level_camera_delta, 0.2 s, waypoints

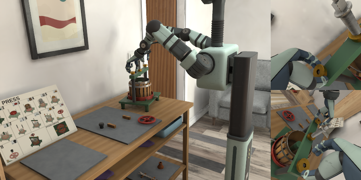R 58 332 1801, 1 100 0, -62 0 -78, 47, tips 12 9 105, 20 69 105, 6 69 105, -8 34 56. L -35 367 1590, -1 100 -2, 92 0 -39, 29, tips 13 -19 104, 19 -59 105, 5 -61 105, -8 -36 47. Base. Camera 643, -1 30 95, 100 5 0

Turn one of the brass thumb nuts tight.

R499516499500500500491t501508500i500496500m500497500r500500498 L500501500500500500485t501488498i500506498m500505499r500500500 B500500500
